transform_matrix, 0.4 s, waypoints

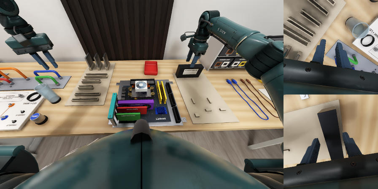R 627 -297 114, -1 0 -100, 100 5 -1, 54. L 487 418 182, 0 0 -100, -42 91 0, 24. Base. Head 0 50. Camera 106 0 429, 64 0 -77, 0 -100 0
right matrix: -0.055 0.998 -0.007 0.627 0.998 0.055 0.000 -0.297 0.001 -0.007 -1.000 0.114; gripper: 0.054
left matrix: -0.907 -0.420 0.001 0.487 -0.420 0.907 0.003 0.418 -0.002 0.002 -1.000 0.182; gripper: 0.024
base: 0.000 0.000 0.000
head: -0.002 0.872

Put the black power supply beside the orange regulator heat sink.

right matrix: -0.052 0.999 -0.003 0.631 0.999 0.052 -0.004 -0.301 -0.004 -0.003 -1.000 0.114
left matrix: -0.909 -0.418 0.002 0.488 -0.418 0.909 -0.004 0.418 0.000 -0.004 -1.000 0.182
base: -0.001 0.000 0.000
